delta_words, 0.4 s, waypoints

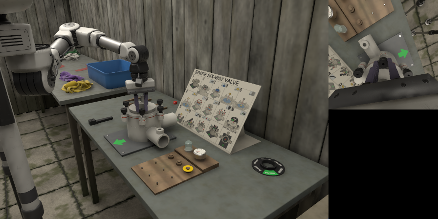R -106 371 968, 0 100 0, -96 0 -29, 25. Base. Camera 1310, -1 37 93, 100 3 0

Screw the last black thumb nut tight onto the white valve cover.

R down 8 ccw 17 close 9 B500500500
